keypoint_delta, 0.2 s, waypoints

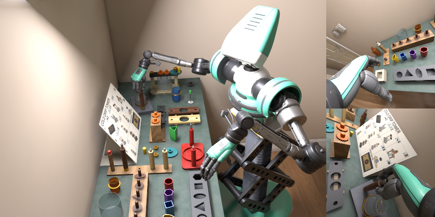R -217 1062 1857, 0 100 0, -66 0 -75, 17, tips 14 32 124, 25 63 126, 6 64 125, -10 40 60, -21 40 55. L 131 917 978, 0 100 0, 91 0 41, 96, tips 15 12 123, 21 -106 124, 4 -106 125, -12 -107 122, -28 -104 102. Base. Camera 1226, -4 54 84, 100 8 0

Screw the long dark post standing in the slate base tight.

R500499499497501480505501518t503514496i498490497m500492497r500500498l500500499 L500500500 B500500500
